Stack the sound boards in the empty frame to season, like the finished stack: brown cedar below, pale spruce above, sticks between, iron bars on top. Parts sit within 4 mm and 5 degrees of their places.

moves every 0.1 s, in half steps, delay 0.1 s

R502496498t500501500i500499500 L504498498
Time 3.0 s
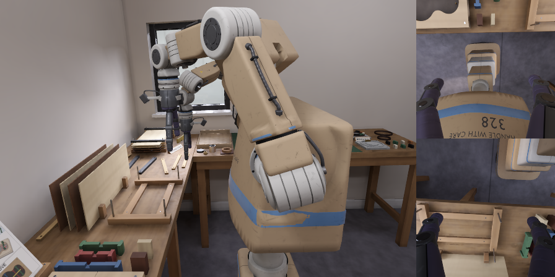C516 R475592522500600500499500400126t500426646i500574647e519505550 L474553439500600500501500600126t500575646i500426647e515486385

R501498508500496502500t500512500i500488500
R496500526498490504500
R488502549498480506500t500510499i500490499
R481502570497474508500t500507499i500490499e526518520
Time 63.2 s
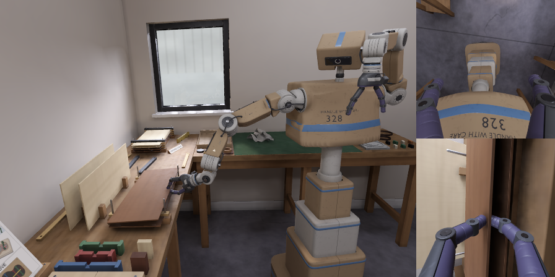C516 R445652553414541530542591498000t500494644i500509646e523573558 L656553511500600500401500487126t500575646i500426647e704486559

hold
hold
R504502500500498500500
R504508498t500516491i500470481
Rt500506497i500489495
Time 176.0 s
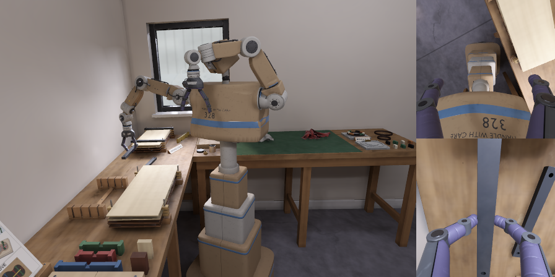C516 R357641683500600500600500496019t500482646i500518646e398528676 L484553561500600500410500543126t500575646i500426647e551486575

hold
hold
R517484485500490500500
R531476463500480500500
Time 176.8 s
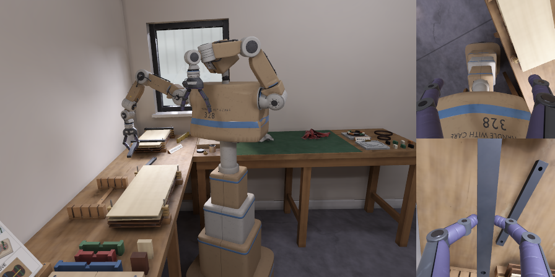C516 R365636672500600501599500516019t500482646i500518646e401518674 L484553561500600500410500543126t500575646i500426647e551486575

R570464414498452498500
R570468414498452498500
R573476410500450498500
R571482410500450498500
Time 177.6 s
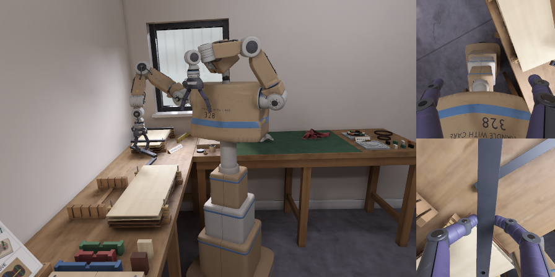C516 R394628635500600501564499577019t500482646i500518646e401509661 L484553561500600500410500543126t500575646i500426647e551486575

R571500406500450498500
R571500406498450498500
R569500408496452498500
R568500416498454498500e506516397
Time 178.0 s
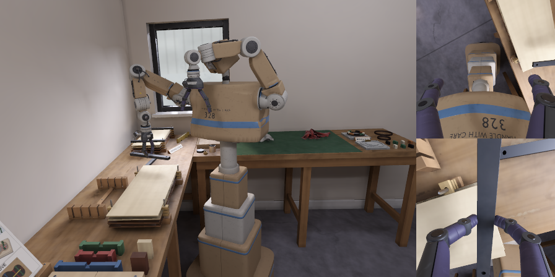C516 R408630616501600502533498594019t500482646i500518646e397513643 L484553561500600500410500543126t500575646i500426647e551486575

R557500431498462498500e504522423
R540498451498474498500e501522456
R524494472496486498500
hold
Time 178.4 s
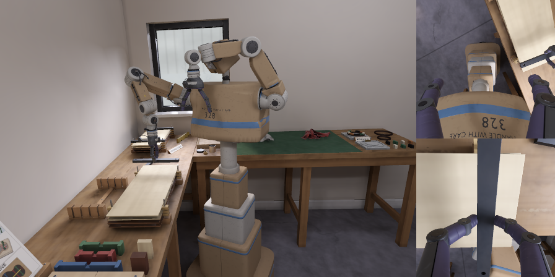C516 R420631602501600502506498600019t500482646i500518646e398516625 L484553561500600500410500543126t500575646i500426647e550486575

hold
hold
R504504498498500502500
R504514500
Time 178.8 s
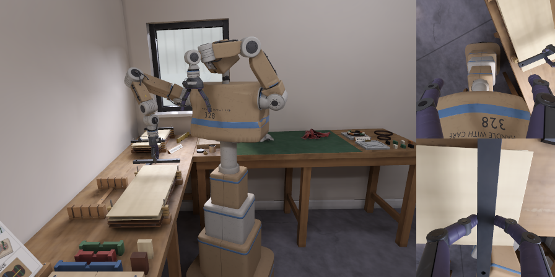C516 R420631601502600501504499600019t500482646i500518646e397517625 L484553561500600500410500543126t500575646i500426647e550486575

R504520502
R502518502
R502520502
R504522500
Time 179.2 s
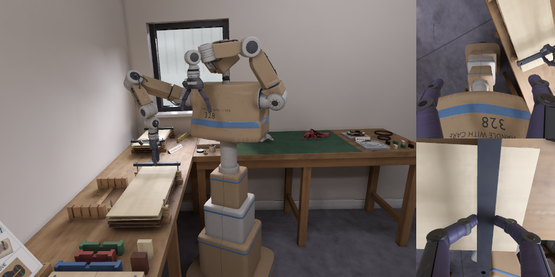C516 R421636601501600500504500600019t500482646i500518646e397521622 L484553561500600500410500543126t500575646i500426647e550486575

R504524500
R502522500
R502512500498500500500
hold
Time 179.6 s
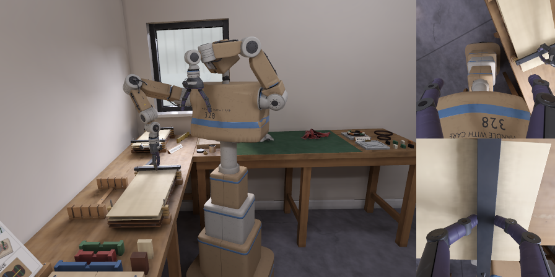C516 R421643601501600501504499600019t500482646i500518646e396526618 L484553561500600500410500543126t500575646i500426647e550486575

hold
hold
R504496500t500520491i500470485
Rt500507497i500489496
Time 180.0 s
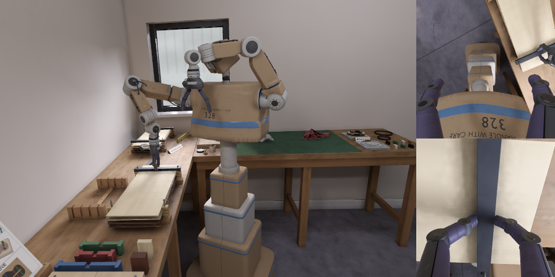C516 R420644601501600500504500600019t500482645i500518646e395527619 L484553561500600500410500543126t500575646i500426647e550486575

Rt500499500i500501500
Rt500497500i500503500
Rt500495500i500504500
Rt500492500i500506500
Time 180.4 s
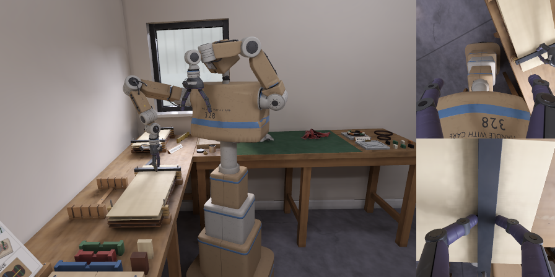C516 R421644601501600500504500600026t500480646i500522647e395527618 L484553561500600500410500543126t500575646i500426647e550486575

Ri500506500
Ri500504500
R502494502i500501500
R502476502
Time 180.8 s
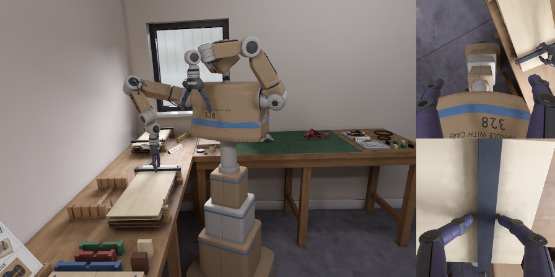C516 R421644601501600500504500600038t500472646i500527647e395527619 L484553561500600500410500543126t500575646i500426647e550486575

R500456506500502500500
R492448525500516500500
R482456548502532502500
R473480566502546500500
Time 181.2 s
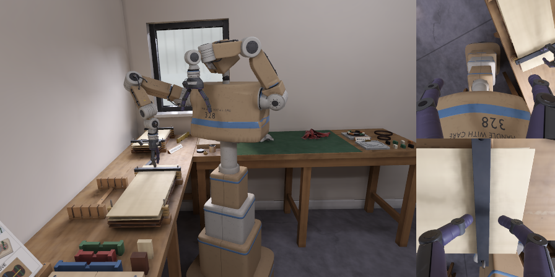C516 R419636604501600499511501599038t500472646i500527647e395522624 L484553561500600500410500543126t500575646i500426647e550486575

R468504575500554500500
R464514581500558502500
R464514581502556502500i500501500
R466516581502556502500e506518602
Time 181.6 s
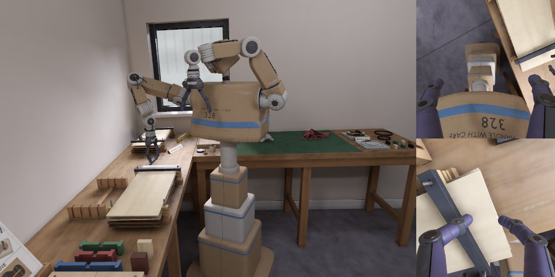C516 R412637619501600499548500588038t500472646i500527647e391524647 L484553561500600500410500543126t500575646i500426647e550486575

R466518583502558502500e516496577
R466516583502558502500e520476551
R466514583502556502500t500499500
R463516585502558502500
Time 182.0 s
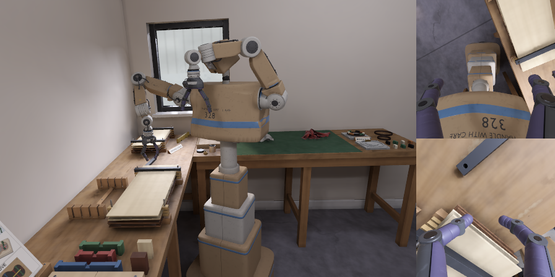C516 R404641636501600499579500562039t500472646i500528647e394524664 L484553561500600500410500543126t500575646i500426647e550486575

R463516585502558500500
R463516585500558500500
R465516585500558502500
R466514583502558502500
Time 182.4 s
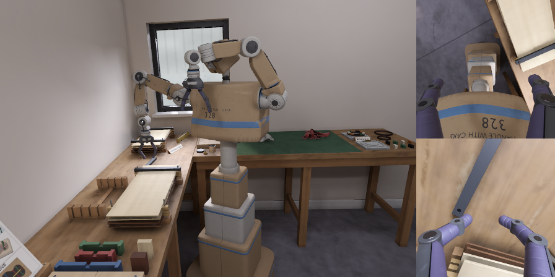C516 R396645653501600499597500524040t500471646i500528647e397521669 L484553561500600500410500543126t500575646i500426647e550486575

R468514579502554500500
R473512566500546500500
R482508550500534502500
R492502529500520502500
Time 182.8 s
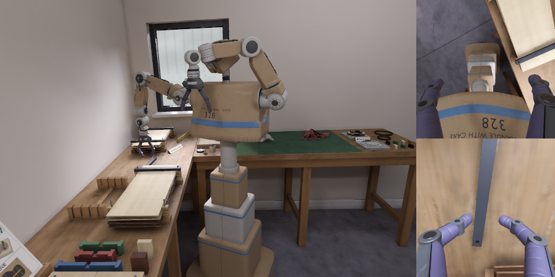C516 R389648668500600500599500488040t500471646i500528647e398522672 L484553561500600500410500543126t500575646i500426647e550486575

hold
R502498502
hold
R502500502
R502514502
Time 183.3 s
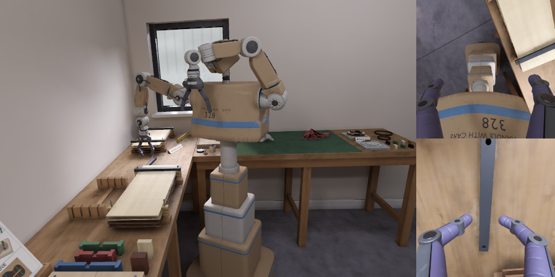C516 R388649670500600500598500482040t500471646i500528647e398522673 L484553561500600500410500543126t500575646i500426647e550486575

R502532502i500499500
R502550500t500501500
R502558500502500500500t500500501
R504554502t500506499i500491498
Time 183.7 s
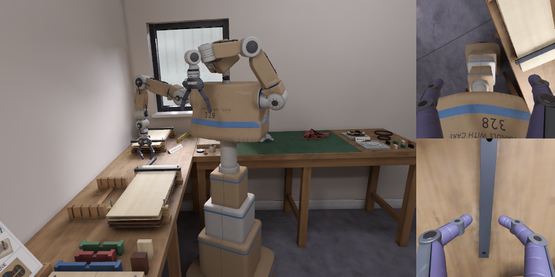C516 R388655670500600500598500483039t500471646i500527647e396529674 L484553561500600500410500543126t500575646i500426647e550486575

R504540502t500504500i500495500
R502522502t500505500i500496500
R502510500t500504501i500497501
R502502500t500504500i500496500
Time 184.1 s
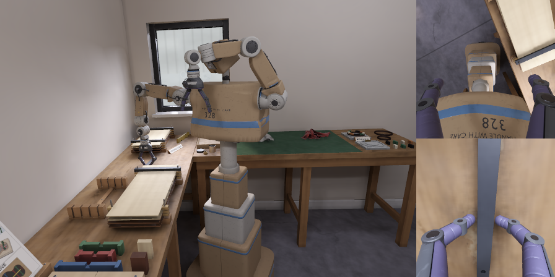C516 R388665670500600501598500483029t500476646i500522646e394538674 L484553561500600500410500543126t500575646i500426647e550486575

Rt500505500i500496500
R502498502t500505500i500501500
Rt500505499i500493498
Rt500514494i500477491
R504496502t500523488i500463481
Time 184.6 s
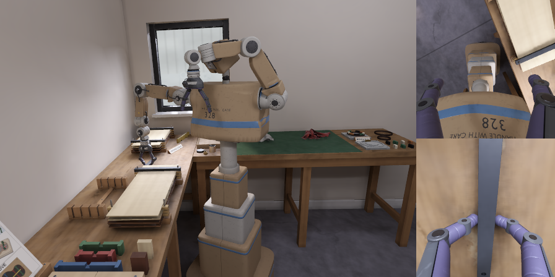C516 R388665670500600501598500483021t500482646i500519646e394539674 L484553561500600500410500543126t500575646i500426647e550486575

R504484502t500526486i500461477
R504468500t500527486i500461477
R502450500i500461478
R502436500
R502440500
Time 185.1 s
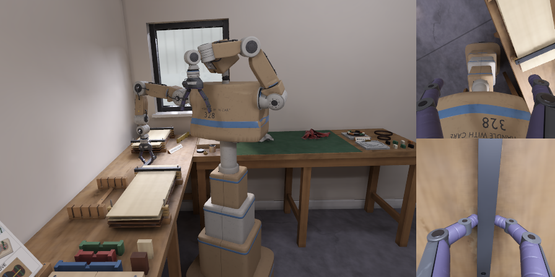C516 R388661670500600501598500482019t500483646i500518646e395534674 L484553561500600500410500543126t500575646i500426647e551486575

R504454500
R502474500
R502486502
hold
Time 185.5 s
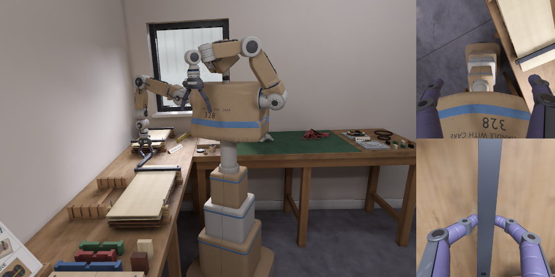C516 R388653670500600501598500482019t500483646i500518646e397526673 L484553561500600500410500543126t500575646i500426647e551486575

hold
R499474490500492500500
R494452476500484500500
R487428461500474500500
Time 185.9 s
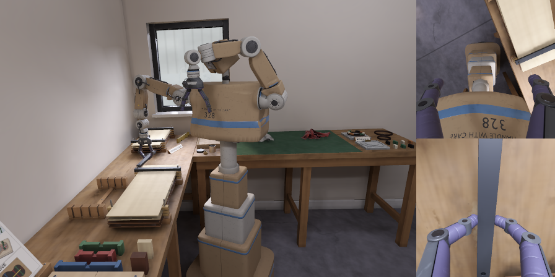C516 R388652669500600501599500484019t500483646i500518646e397525673 L484553561500600500410500543126t500575646i500426647e551486575

R486416451500466500500
R482410443500460500500
R479410437500456500500
R477430432500452498500
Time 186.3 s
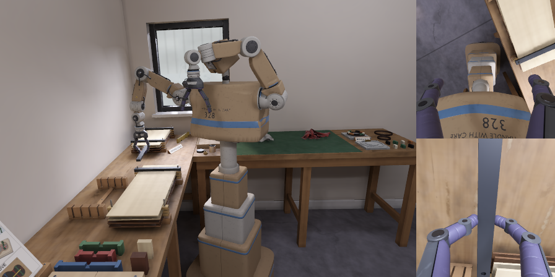C516 R384637660500600501600500507019t500483646i500518646e401513669 L484553561500600500410500543126t500575646i500426647e551486575

R474454424498446498500
R474478422498444498500e482508453
R472488420500444500500e478516446
R472494420500444500500e478518444
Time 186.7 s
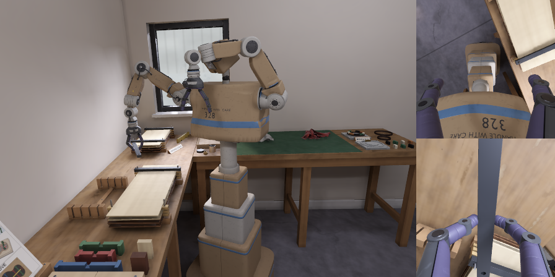C516 R378628644501600501590499543019t500482646i500518646e402508660 L484553561500600500410500543126t500575646i500426647e550486575

R474494422498446500500e480518443
R481492433498454500500
R486490451498466500500
R494490474498482500500
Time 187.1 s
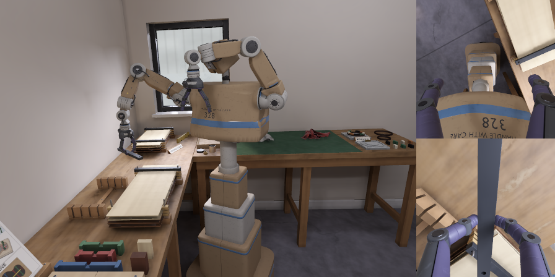C516 R373628628501600502568498574019t500482646i500518646e398511649 L484553561500600500410500543126t500575646i500426647e551485575

hold
R502492500
hold
R504492500500500502500
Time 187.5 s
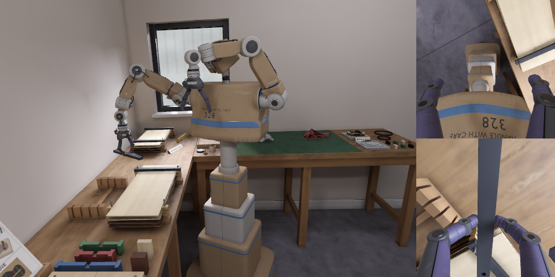C516 R371628625501600501561498579019t500483646i500518646e398511647 L484553561500600500410500543126t500575646i500426647e551485575

B502502507
B505505518
B508509532
B511512545
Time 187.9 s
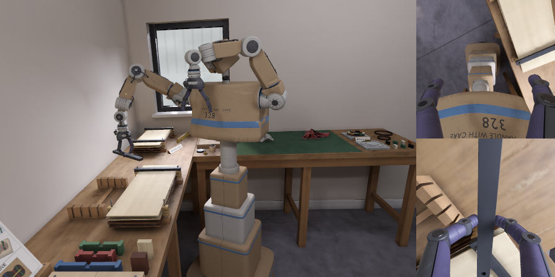C516 R372628621500600501560499580019t500483646i500518646e397511642 L485553560500600500409500541126t500575646i500426647e552485574

R504490498 B514515556
B516518565
B518521573
B520522578
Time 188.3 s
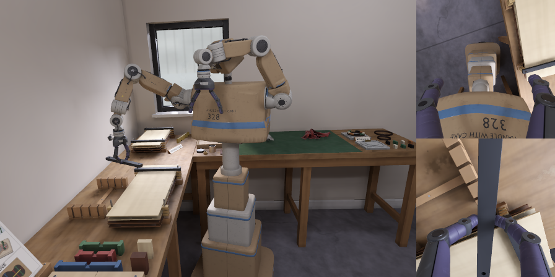C516 R376628590500600502547498588019t500483646i500518646e399511615 L498553546500600500404500527126t500575646i500426647e562485571

B520522580
B519522579
B519522578
B518520570
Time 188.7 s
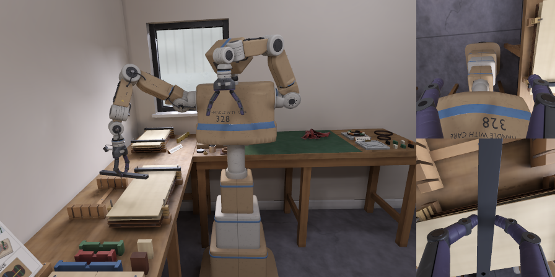C516 R392628545500600502526498597019t500482646i500518646e408511576 L520553531500600500400500505126t500575646i500426647e577485570

B516518564
B513515553
B510512542
B508508530
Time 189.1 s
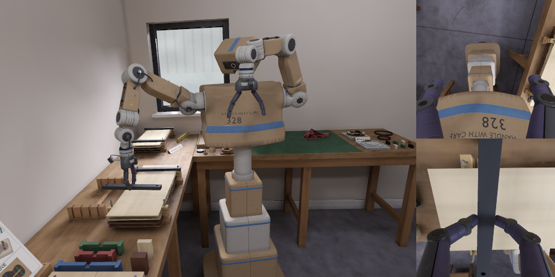C516 R412628513499600502508498600019t500483646i500518646e422511546 L541553522500600500401500486126t500575646i500426647e589485571

B504504516
hold
hold
hold
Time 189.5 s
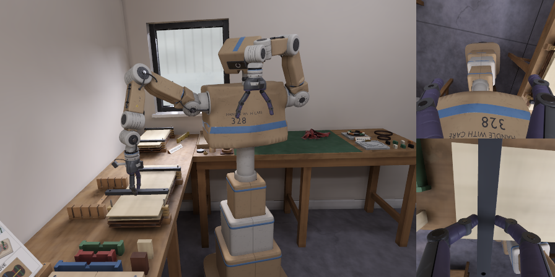C516 R419628504499600502502498600019t500483646i500518646e427511537 L547553521500600500402500480126t500575646i500426647e592485572

hold
hold
hold
hold
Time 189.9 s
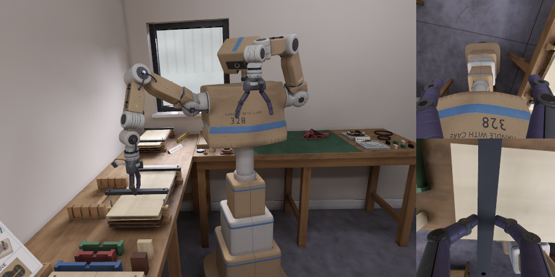C516 R419628504499600501502499600019t500483646i500518646e427511537 L547553521500600500402500481126t500575646i500426647e593485572

hold
R497504510498502500500
R491516517
R493520517498502500500
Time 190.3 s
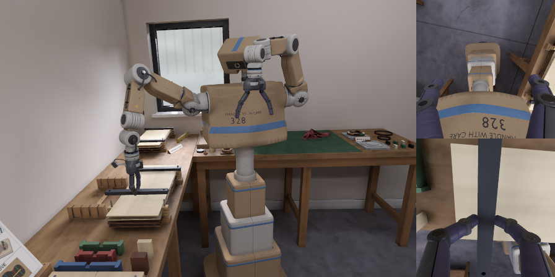C516 R419629504499600501502499600019t500482646i500518646e427512537 L547553521500600500402500481126t500575646i500426647e592485572

R497516510498502500500
R500512504t500526487i500461476
R502510502
R502510502
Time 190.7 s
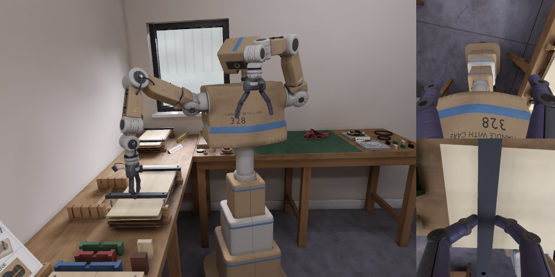C516 R417634506500600500504500600019t500482646i500518646e424516537 L547553521500600500402500481126t500575646i500426647e593485572

R502512504
R502514504
R502516504
R502518502
